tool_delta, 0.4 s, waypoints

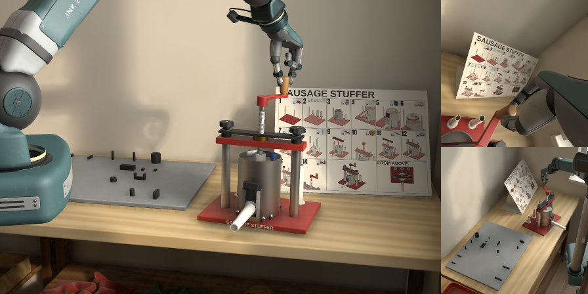R 155 209 1450, 1 100 1, 76 -1 65, 8, tips 16 30 124, 15 61 126, 7 45 63. Base. Camera 1391, 0 25 97, 100 -1 0

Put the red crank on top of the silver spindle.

R495498500499505508492t500506498i501493498m500500501 B500500500
